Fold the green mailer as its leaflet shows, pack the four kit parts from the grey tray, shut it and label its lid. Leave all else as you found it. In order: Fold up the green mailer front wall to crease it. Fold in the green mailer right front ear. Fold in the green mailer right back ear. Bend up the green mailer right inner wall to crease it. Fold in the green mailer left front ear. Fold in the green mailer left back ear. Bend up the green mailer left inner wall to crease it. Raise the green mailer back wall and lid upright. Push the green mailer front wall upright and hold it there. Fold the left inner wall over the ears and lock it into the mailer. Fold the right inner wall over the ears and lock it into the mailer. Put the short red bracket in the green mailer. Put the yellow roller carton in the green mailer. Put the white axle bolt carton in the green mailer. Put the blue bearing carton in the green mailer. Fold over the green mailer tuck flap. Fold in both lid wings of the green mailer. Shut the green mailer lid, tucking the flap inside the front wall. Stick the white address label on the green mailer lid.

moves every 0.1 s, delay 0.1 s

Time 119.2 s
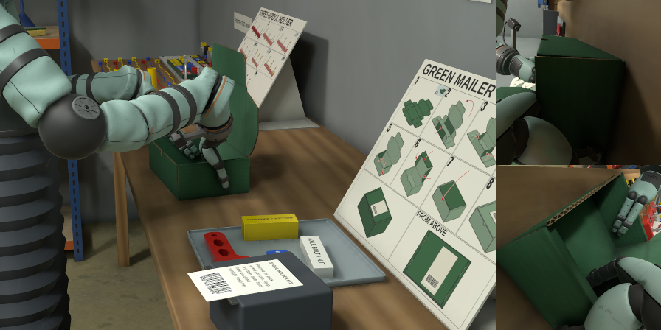C517 R489604578532595498471512595025t513521604i517558604m504559605e440559501 L471604625564576506472516595004t517470604i516453605m504452605e372576672

R500502498t502517495i500490498m500493498
Rt502518495i500489498m500493498
Rt503519494i500489497m500492498
hold
Rt503521493i500488496
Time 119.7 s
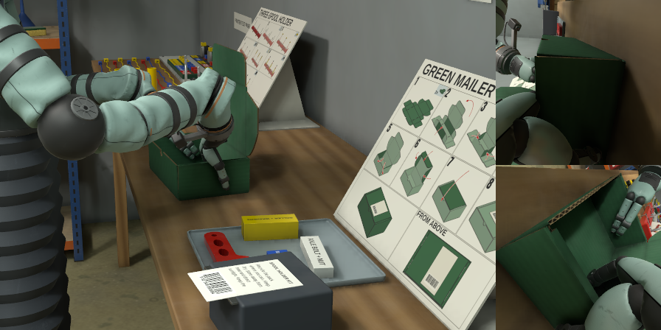C517 R489605578531595499471511595022t512522604i518557605m503557605e440559500 L471604625564576506472516595004t517470604i516453605m504452605e372576672

R500501499500499500500
R500501498505498502500t503523492i500488497m500492497
R500500496511496504500t504524491i499487496m500491497e492507496
R500500495514495505500t504525491i499486496m500491497
R499500496515495505500t504524491i499486495m501491497
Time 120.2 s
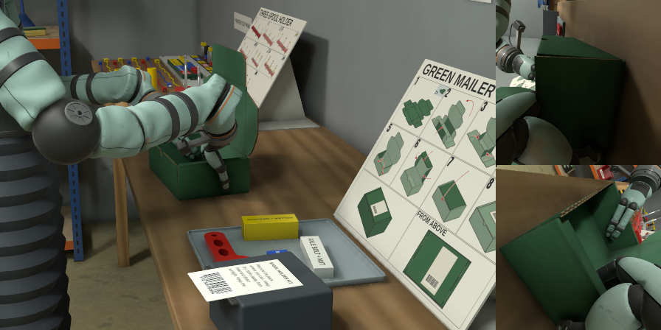C517 R489605577527596510467499594013t512527602i517553604m503553604e438560499 L471604625564576506472516595004t517470604i516453604m504452605e371576672

R499499497514496504500t504523491i500486495m501491497
R499500498514496502500t504522490i500487495m500492497
R499500500509497500500t505522490i500488495m500492497
Rt505523489i499486494m500491496
R498499502501500500500t505523489i499485494m501490496
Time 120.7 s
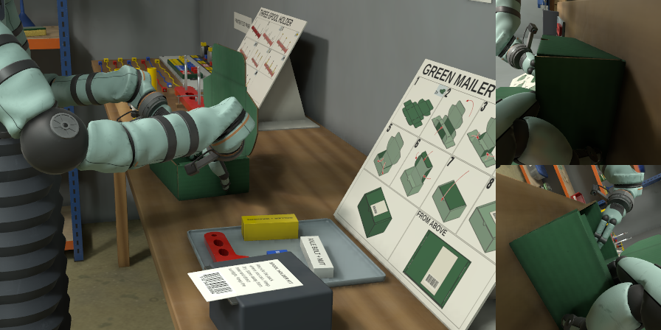C517 R489605575522592532461479590004t512533602i517549603m503549604e434563498 L471604625564576506472515595004t517470604i516453604m504452605e371576672

Rt505524488i500485493m501490495
R499500502501500499500t505523489
R498500501502500494500t505521491i502488495m500491496
R496501501504500487500t504519492i501489496m499492496
R495502501505500483500t504517493i500490496
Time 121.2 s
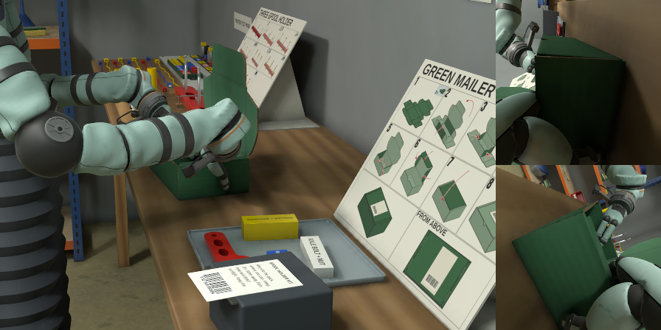C517 R489604576529590534460479589004t512532602i517548604m504549604e433564497 L471604625564576506472516595004t517470604i516453604m504452605e371576672

R495502501505501482500t504516494i500491497m500493496
R496503501504502483500t504515494i500492497
R496505501503502484500i500493497
R496508501503501485500t502517493i499492496m500496498
R496510500503501487500
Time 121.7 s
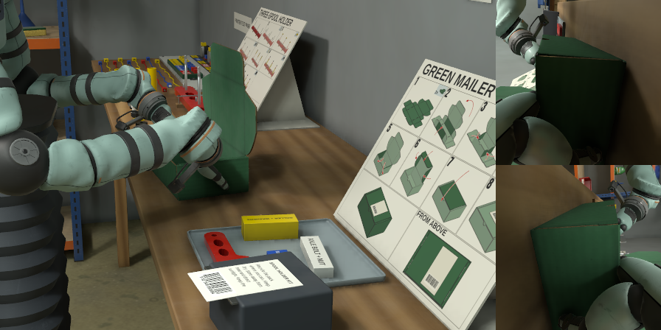C517 R489604576555575538458486590005t515531603i518548604m504549604e420571495 L471604625565576506473516595004t517470604i516453604m504452605e371576672

R496511500502501490500t500516493
Ri500493497
hold
R496511500502499491500
hold
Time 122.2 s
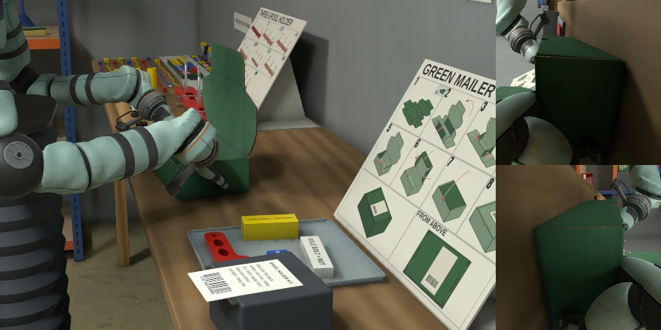C517 R489604576556574537459486590005t515531603i518548604m504549604e419571495 L471604625565576506472516595004t517470604i516453604m504452605e371576672

hold
R496512501
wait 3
R496508500500500496500
R497503501499500501500
R498500502500499498500t501517494i499491497m500494498
hold
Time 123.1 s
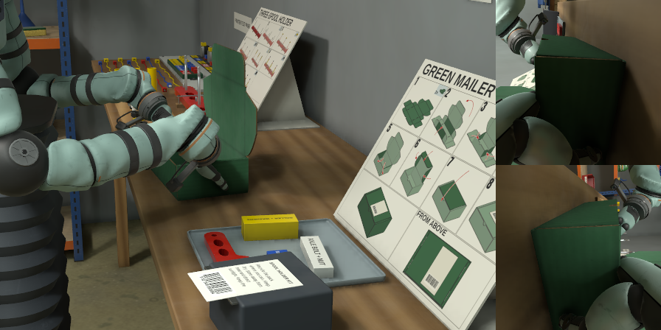C517 R489604575552578535459487590005t514532603i518548604m503549604e422570495 L471604625564576506472516595004t517470604i516453604m504452605e371576672

hold
hold
R496502505501501499500t501514494i500493497m501495498 L498504497505499492500t499483493i500510496m500505497
R495504507500501501500t500506498i500497499m500498499 L496504494507498490500t499493498i500504499m500502499
R496503507498500504500t500501500i500501500m500501500 L496504494505499496500t499500500i500499500m500499500
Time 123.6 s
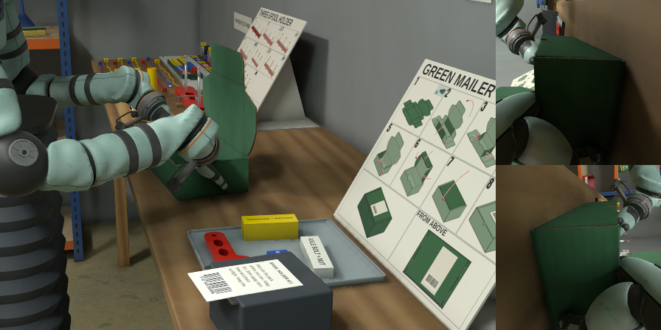C517 R489604576553577535459487590005t514530604i517547604m503548604e421571495 L471604625567574508472515595005t518471604i516454604m505453605e370577671

R498501505497500507500t501501500i500503501m500503501 L499503496501500502500t499498499i500497500m500497501
R500499505496500510500t502502499i500505501m500504501 L502501498498500507500t499497499i500495501m500496501
R501496504495500512500t503502498i500504500m500504500 L503497499496499510500t500497499i500496501m500496501
R502484502495500514500t503500499i500506500m500506500 L502484501495499512500t500500499i500494501m500494500
R501470500495500514500t502494499i500512501m500511500e525482500 L500470501495500513500t498505499i500489500m500489500e522492512
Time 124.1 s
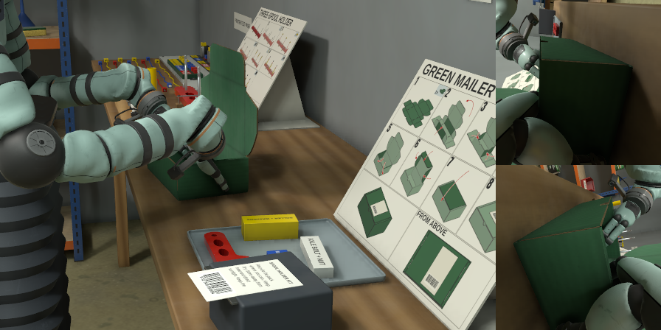C517 R488604578540587529462487591016t512523605i517551604m503551605e428567496 L470604623559580508470513595015t517477605i516451605m505450605e373577669

R497457498497500509500t501487499i500516501m500514500 L496457499495500513500t497511499i501485500m499486500e525488515
R494452492499502504500t500487500i501511501 L489451500494499513500t496511499i501489500e523485519
R497466467500511505500t499493500m500506500 L477460509493491513500t498506500e504488519
R501484441501521507500 L467473520493483513500t499501500i501498500e484492518
R503492430501527507500t499501501 L462478524493480514500e475492519
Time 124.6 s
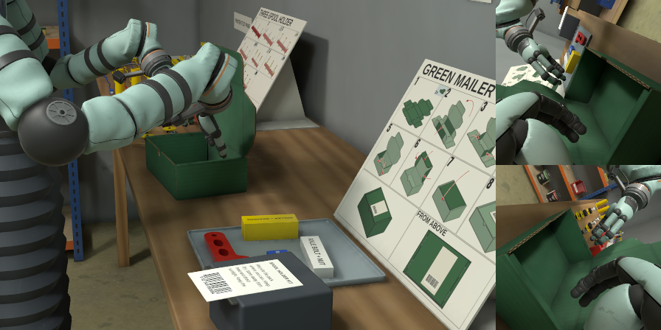C517 R487585571527594522471486595043t513511604i518566605m503566605e434558488 L465584625537593501461515591040t513488604i517435605m504435606e382571678

R504494429500530507500 L461479524492479514500
R505494431501533508500 L462480525492478514500
R506495433501535509500e465484467 L465482525493480513500
R505496438500536509500e469485474 L478489516496488509500
R505497444500536509500e475486479 L492496506
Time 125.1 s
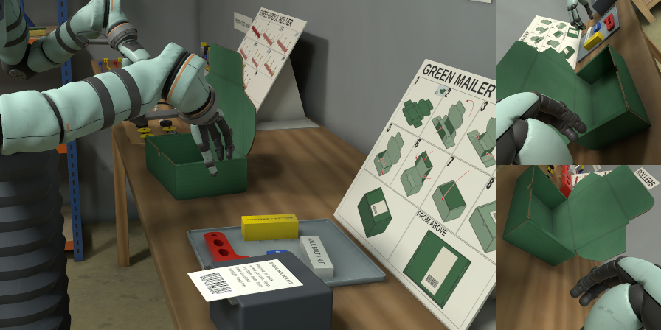C517 R489581532522597510532483593043t513511605i518567605m503567605e415550465 L445573638514599497426512567040t513487604i518435605m504434606e366565689

R505498453500536509500e481489486 L498498501500499501500
R504498462500537509500e488492491
R503498472500537509500e495496496
R502502481500535509500e500503502
R501519490500526506500
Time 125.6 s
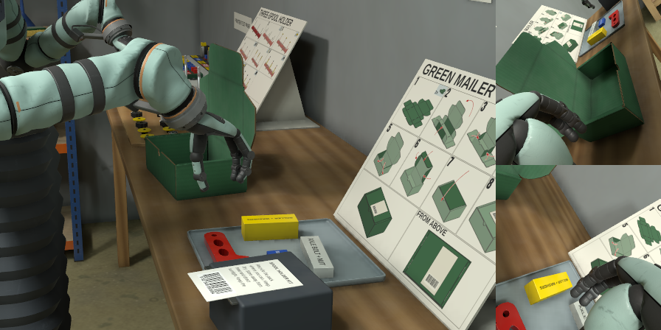C517 R491581508507600501586494550043t513512605i518567605m503567605e406544458 L443573640510599496424510564040t513487604i518435605m504434605e366563691

R500536496499516504500
R499527499499508502500
hold
hold
R499499501
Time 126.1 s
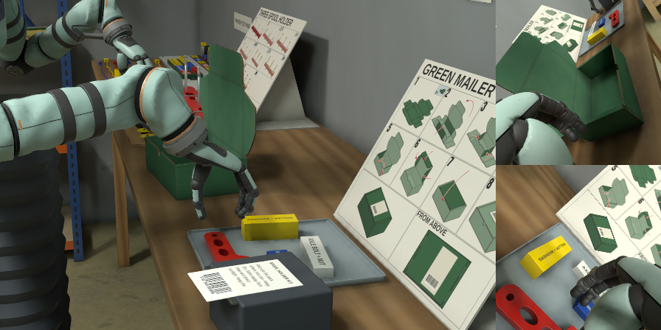C517 R491591505500600500597500524043t513512605i518567605m503567605e405551462 L443573640510599496424510564040t513487604i518435605m504434606e365563691

hold
R499499500
L499499501
L499499502
hold
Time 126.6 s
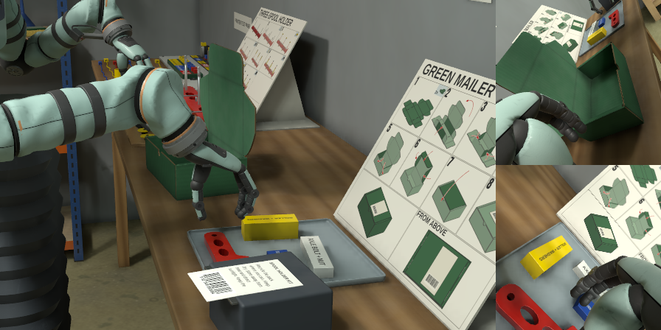C517 R491592505500600499597500524043t513512605i518567605m503567605e405551462 L443573640510599497424510564040t513487604i518435605m504434606e365563691

hold
hold
R499516501
R499532501501500500500
R499530501
R499522500
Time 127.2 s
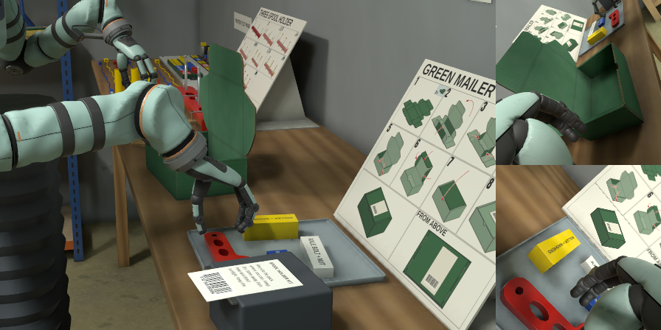C517 R491599505500600500597500524043t513512605i518567605m503567605e404554464 L443573640510599497424510564040t513487604i518435605m504434606e365563691

R499511500
hold
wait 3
Rt500503500i500497500m500498501
Rt500505500i500495500m500496501
Ri500495500m500495500
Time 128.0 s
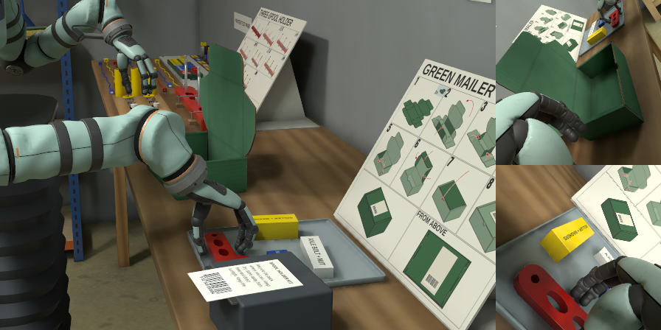C517 R491605505500600500597500524042t512513605i518566605m503567605e403557466 L443573640510599497424510564040t513487604i518435605m504434606e365563691

Rt500505500i500495500m500494500
Rt500505500i500495500m500494500
Rt500505500i500495500m500495500
Rt500502499i500499499m500499499
Rt501510498i500494499m500498499
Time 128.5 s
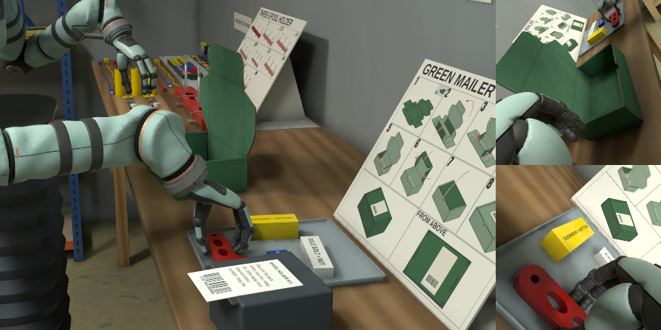C517 R491605505500600500597500524029t513518605i518559606m503559606e403557466 L443573640510599496424510564040t513487604i518435605m504434606e365563691

Rt502519495i499490497m500495498
Rt502523493i499486496m500493498
R500497500
R500490500i500485496m501492497
R499480500
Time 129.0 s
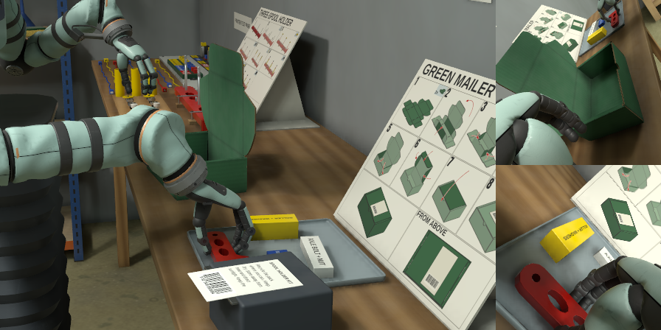C517 R491605505500600500597500524027t513520604i517559605m503559605e403557466 L443573640510599497424510564040t513487604i518435605m504434606e365563691

R499468501
R499459504
R496456522500499500500
R492458542500498500500
R490468558500498500500e530507517
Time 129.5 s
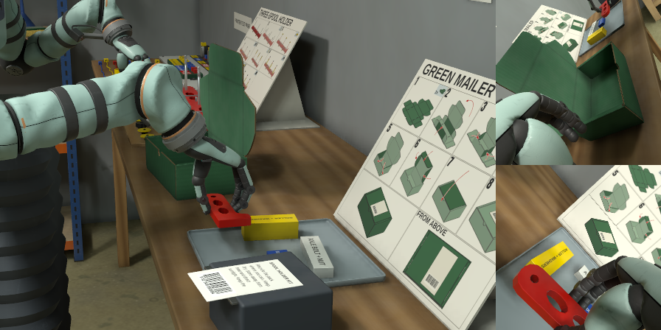C517 R490588509500600500597500525027t513520604i518559605m504559605e407550462 L442573640510599497424510564040t513487604i518435605m504434606e365563691

R489479566500498500500e534516528
R488488569500497500500e534519536
R487495570
R486498569501498500500
R485499569501497500500
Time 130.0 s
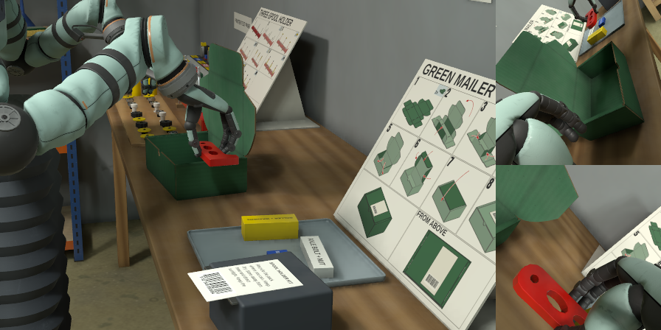C517 R485578545500600499596500529027t513520604i518559605m504559605e425558479 L443573640510599497424510564040t513487604i518435605m504434606e365563691

R484499569
R484499569501498500500
R485499569501497500500
R485501566500497500500
R486508558500497500500
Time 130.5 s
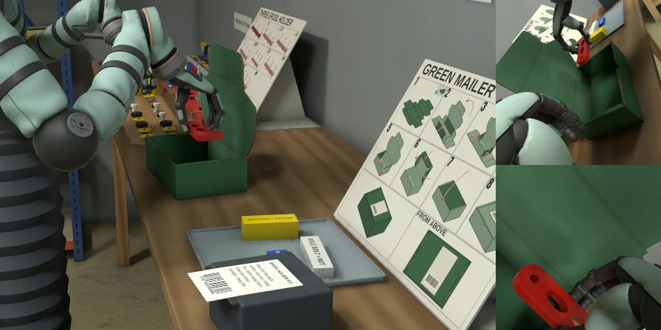C517 R477579584500600500594500533027t513520604i518559605m504559605e436566511 L443573640510599497424510564040t513487604i518435605m504434605e365563691

R488513547501497500500e507494531
R493509525e508492513
R499503505
hold
R500499497
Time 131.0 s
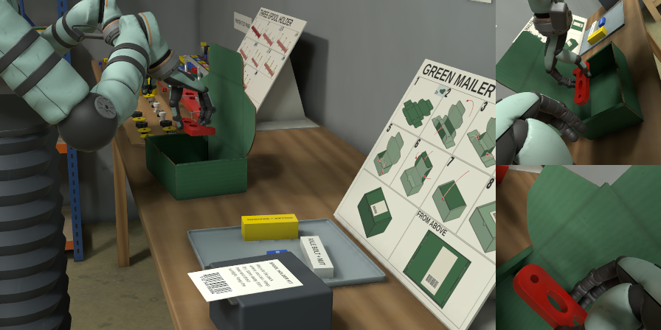C517 R473583605500600500593500536027t513520604i518559605m504559605e439564527 L443573641510599496424510564040t513487604i518435605m504434606e365563691

hold
hold
R499517499
R499535499
R499540499500499500500
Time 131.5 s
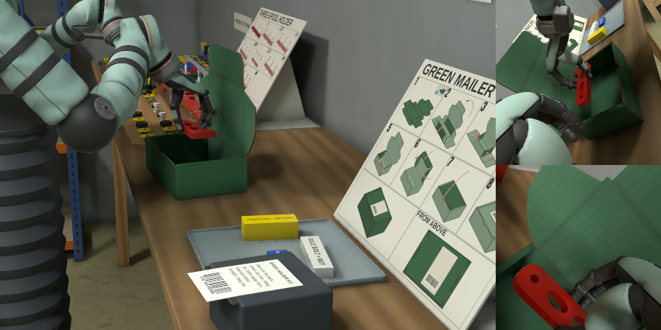C517 R473586605500600500593500536027t513520604i518559605m504559605e439564526 L442573641510599496424510564040t513487604i518435605m504434606e365563691

R499538498
R499530498e499502495
R499518499
R499507499
R499501499
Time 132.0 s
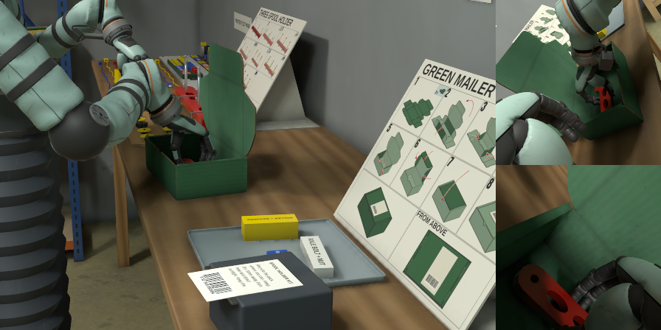C517 R473605605500600500593500537027t513520604i518559605m504559605e437566523 L443573641510599496424510564040t513487604i518435605m504434606e365563691

hold
hold
Rt502517495i499489497m500494498
Rt501506499i500496499m500498499
Rt500499500i500501500m500501500
Rt500499500i500501500m500501500
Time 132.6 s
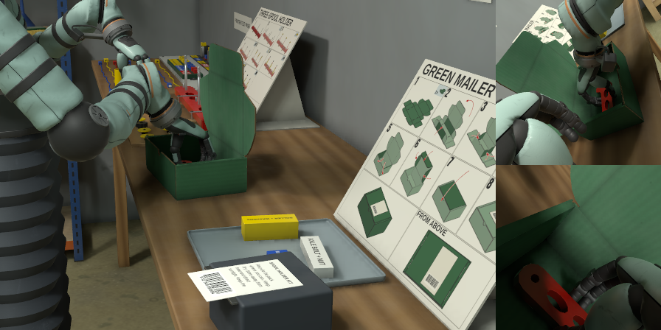C517 R473606605500600500593500537028t513519604i518559605m504559605e437566522 L443573641510599496424510564040t513487604i518435605m504434606e365563691

Rt500499500i500502500m500502500
Rt500498500i500502500m500503500
Rt500494500i500505500m500505500
Rt500494500i500506500m500505500
Ri499504500
hold
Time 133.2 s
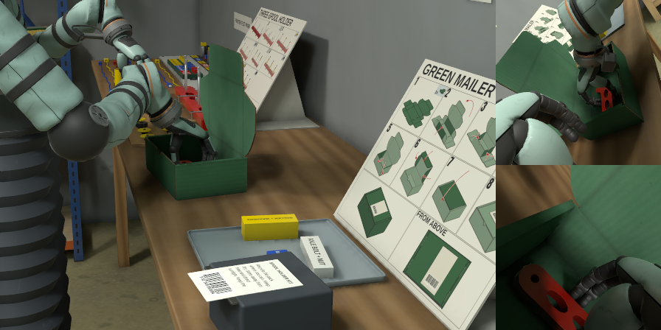C517 R473606605500600500593500537040t513513605i519565605m504565605e437566522 L442573641510599496424510564040t513487604i518435605m504434606e365563691

hold
hold
R499483499t500499500i500502500m499501500
R499466499
R499454499i500501500e506494506
R500449495500498500500
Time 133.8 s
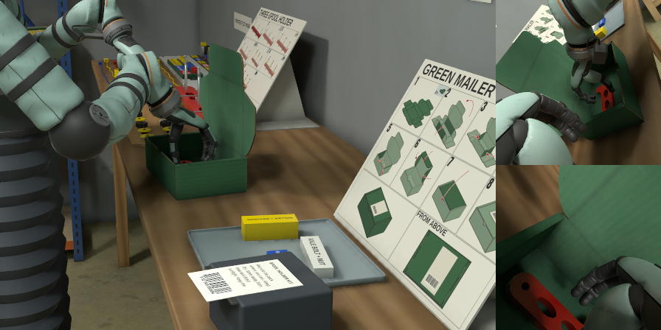C517 R473598605500600500593500537044t513511605i518568605m503567605e437566523 L443573641510599496424510564040t513487604i518435605m504434606e365563691

R504461472499489501500
R509478447497479501500
R513487436497474501500
R516490435497473502500
R519492436497472502500
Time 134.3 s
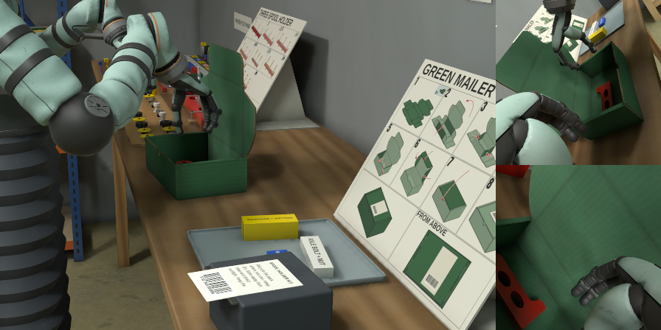C517 R476581586499600497579502561045t513511605i518568605m503568605e442559504 L443573641510599496424510564040t513487604i518435605m504434606e365563691

R521494438497472502500
R523496439497473502500e491472457
R526497440497473502500e492477469
R531498442497475502500e498481482
R536500445498478502500
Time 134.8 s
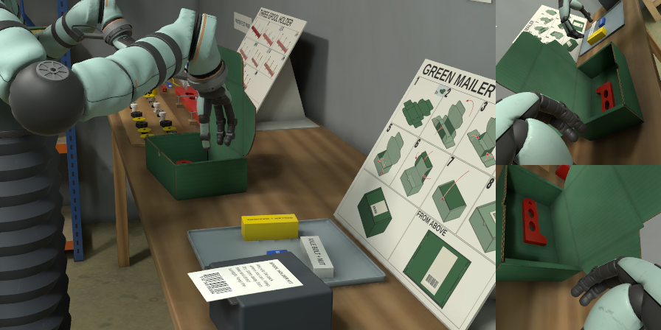C517 R488579552499600491538509592045t513511605i518568605m503568605e438543476 L442573640510599496424510564040t513487604i518435605m504434606e365563691

R539502449498477501500
R538505454497477501500
R527519469497480500500
R514531485497484500500
R504522495497491500500
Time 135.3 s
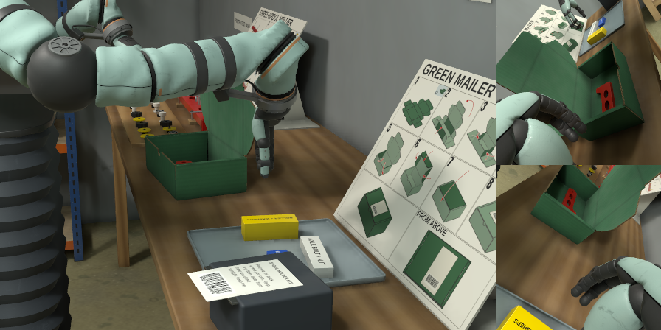C517 R508583525501599488496512599045t513510605i518568605m503568605e444538480 L443573640510599497424510564040t513487604i518435605m504434606e365563691

hold
hold
R498499500
R499499500500500500500
hold
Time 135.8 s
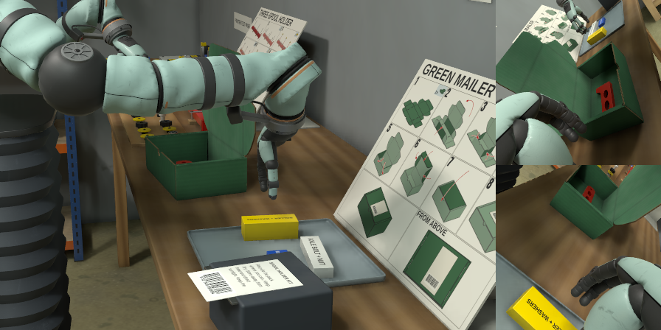C517 R509589524501599486488514598045t513510605i518568605m503568605e446539483 L442573640510599497424510564040t513487604i518435605m504434606e365563691

R499508501
R498524501
R498531501500499499500
R499526501
R499516500
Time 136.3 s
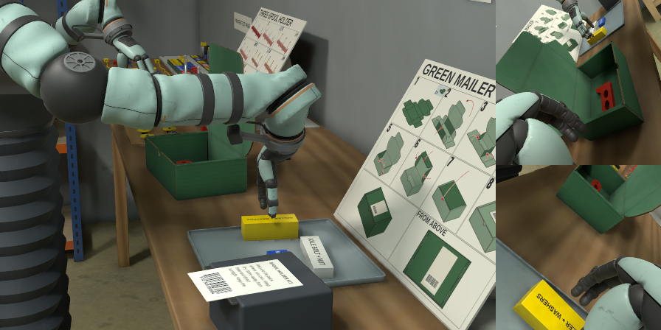C517 R509598524502599486488514598045t513511605i518568605m503568605e445543486 L443573640510599496424510564040t513487604i518435605m504434606e365563691

R499506500
hold
hold
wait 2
Rt500505500i500495500m500495500
hold
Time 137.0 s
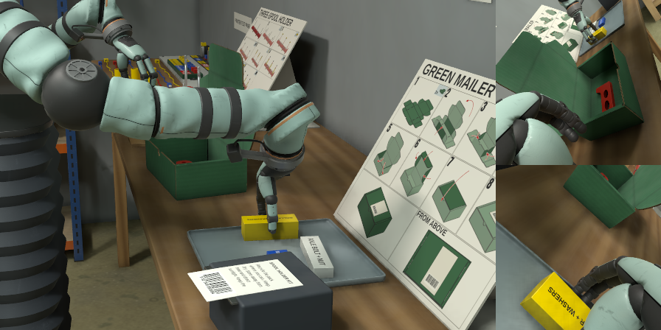C517 R509603524502599486488514598045t513511605i518568605m503568605e445545488 L443573640510599496424510564040t513487604i518435605m504434606e365563691

Rt500505500i500495500m500495500
Rt500505500i500495500m500495500
Rt500504500i500495500m500495500
Rt500501500i500495500m500495500
Rt500503499i500498499m500500499
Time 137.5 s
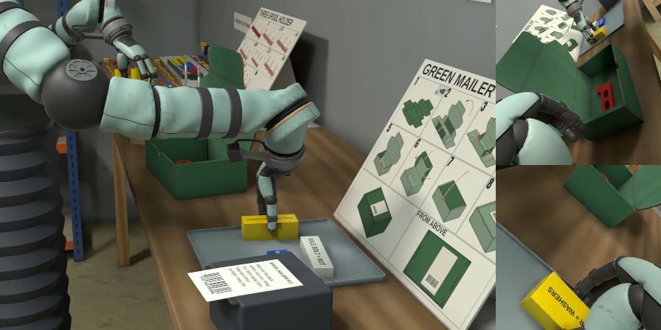C517 R509603524502599486488514598032t513516605i518560606m503560605e445545488 L443573640510599496424510564040t513487604i518435605m504434606e365563691

Rt500508498i500497499m500500499
Rt501513497i500495498m501499499
Ri500494499m501497499
R499494500t501510498i500493499m500496499
R499485500
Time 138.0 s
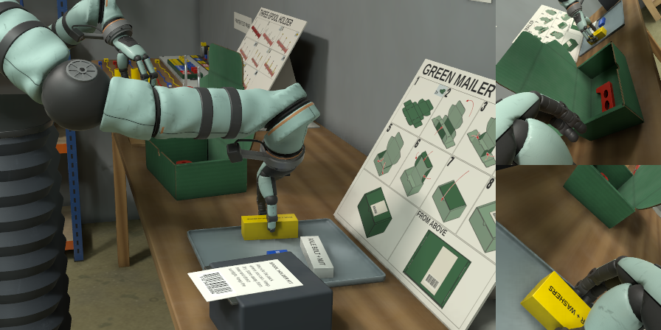C517 R509603524502599486488514598030t513518604i518560605m504561605e445545488 L443573640510599496424510564040t513487604i518435605m504434606e365563691

R498474501
R497464504500499500500
R491464517500496500500
R480473538500494501500
R473481553501494501500
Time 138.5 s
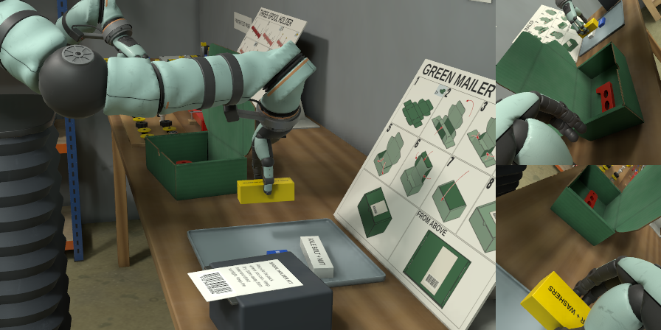C517 R506588530503599486484514598030t513518604i518560605m503561605e446540484 L443573640510599497424510564040t513487604i518435605m504434606e365563691

R471487558501494500500
R471491559500495500500
R471492559500495501500
R471493559501495501500e510508530
R471493558501495500500e509509533
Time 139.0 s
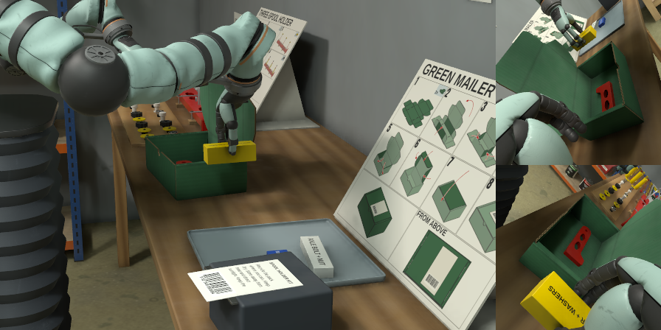C517 R491582562504599486474515595030t513518604i518560605m503561605e450541491 L443573640510599496424510564040t513487604i518435605m504434606e365563691

R473497554501494500500
R477504545501493500500
R484506530501494500500
R492503512
hold
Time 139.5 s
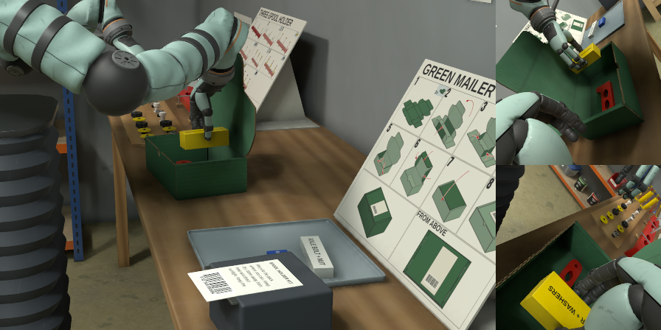C517 R480583586505599487464514592030t513518604i518560605m503561605e454545508 L443573641510599496424510564040t513487604i518435605m504434606e365563691

hold
hold
hold
R499515500
R499531500
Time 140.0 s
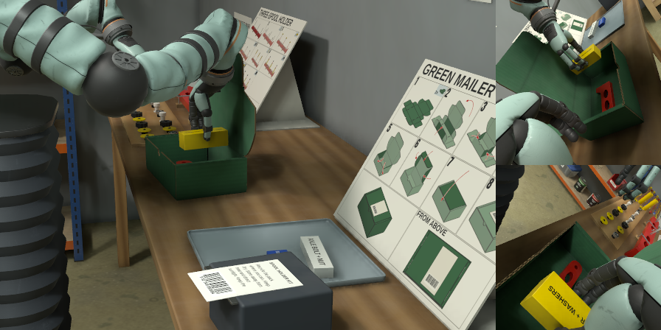C517 R480584586505599488464514592030t513518604i518560605m503561605e454546508 L443573640510599496424510564040t513487604i518435605m504434605e365563691

R499535500
R499533499500501500500
R499524499
R499515499
R499506499
